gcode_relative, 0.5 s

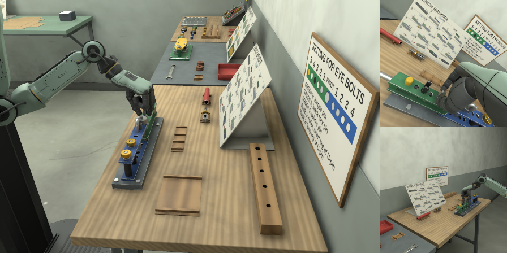R 440 131 112, 8 0 -100, 99 -8 8, 7, tips 20 38 148, 21 75 150, 8 53 84, -13 50 76. Base. Camera 726 -834 626, -11 86 -50, 99 12 -1

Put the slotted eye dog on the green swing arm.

G91 G1 X0.0 Y0.0 Z15.9 A0.0 B0.0 C0.0 S6.8
M100 (middle) -0.9 -0.6 5.3
M100 (ring) 0.0 -0.3 1.5
